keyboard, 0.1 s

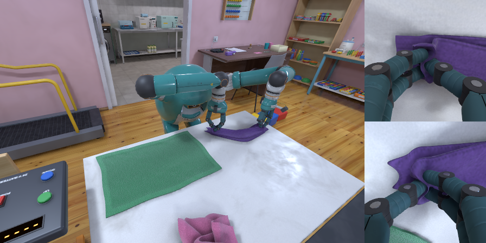R 175 485 692, 4 100 -2, 93 -4 -37, 0, tips 0 -7 147, 12 5 147, -12 5 148. L 418 482 721, -3 100 -3, -80 -4 -60, 0, tips 0 7 146, 12 -5 147, -12 -5 147. Base. Camera 1279, 2 55 83, 100 -3 0

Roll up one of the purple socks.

R> f1 L> f1 w2
